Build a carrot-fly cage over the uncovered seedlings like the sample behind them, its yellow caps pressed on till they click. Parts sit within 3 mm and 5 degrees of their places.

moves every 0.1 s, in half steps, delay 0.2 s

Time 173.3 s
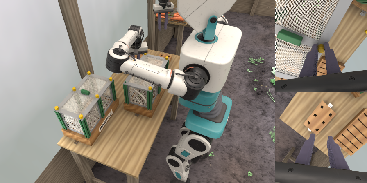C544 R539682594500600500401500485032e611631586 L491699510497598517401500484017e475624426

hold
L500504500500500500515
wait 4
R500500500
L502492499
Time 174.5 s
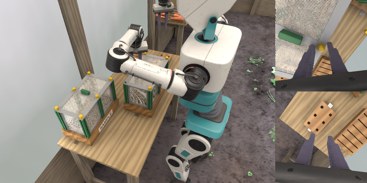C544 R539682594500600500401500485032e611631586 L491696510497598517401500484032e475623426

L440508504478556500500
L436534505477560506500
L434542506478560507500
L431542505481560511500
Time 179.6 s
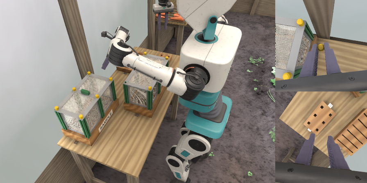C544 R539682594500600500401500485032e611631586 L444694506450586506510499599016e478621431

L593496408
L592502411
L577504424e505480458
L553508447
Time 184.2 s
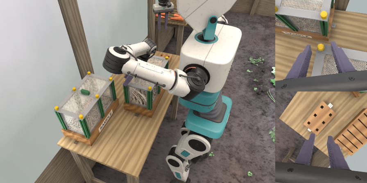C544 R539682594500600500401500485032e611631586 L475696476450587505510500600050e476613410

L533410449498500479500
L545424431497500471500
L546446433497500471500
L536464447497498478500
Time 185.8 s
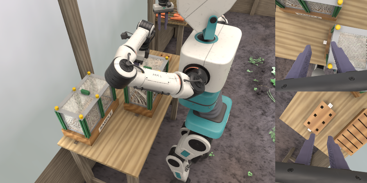C544 R539682594500600500401500485032e611631586 L487672458474597503510500600050e482607385

hold
hold
hold
hold
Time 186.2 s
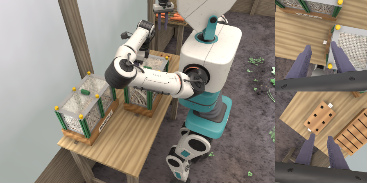C544 R539682594500600500401500485032e611631586 L487672458474597503510500600050e482607385

done
